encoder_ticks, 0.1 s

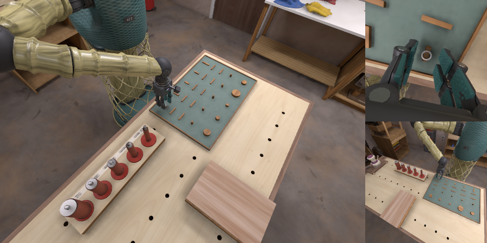R joints 107 35 56 122 -90 -63 -113, 593 -80 948, 0 0 -100, 27 -96 0, 38. Torso joints 739. Base. Camera 1072 -383 1697, -37 35 -86, 63 78 4
3268,2449,2689,3432,1027,1332,758,38,739,0,0,2048

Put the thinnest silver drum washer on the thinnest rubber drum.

3261,2445,2680,3429,1015,1342,763,38,739,0,0,2048
